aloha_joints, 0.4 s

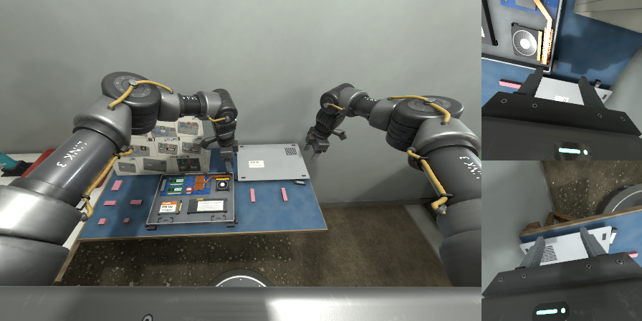R joints 87 25 -108 53 -72 12 28, 647 -318 64, 0 5 -100, -100 -4 0, 68. L joints 93 0 -118 66 -63 16 71, 593 52 73, -1 -5 -100, 100 4 -2, 69. Torso joints 775. Base. Head 0 50. Camera 128 0 644, 64 0 -77, 0 -100 0
[1.624, 0.000, -2.061, 1.149, -1.099, 0.273, 1.238, 0.63, 1.521, 0.437, -1.881, 0.924, -1.248, 0.205, 0.484, 0.62, 0.775, 0.000, 0.000, 0.000, 0.002, 0.877]

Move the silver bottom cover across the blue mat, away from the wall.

[1.572, -0.144, -2.153, 0.807, -1.081, 0.420, 1.097, 0.63, 1.511, 0.427, -1.887, 0.906, -1.240, 0.205, 0.476, 0.62, 0.775, 0.000, 0.000, 0.000, 0.002, 0.876]
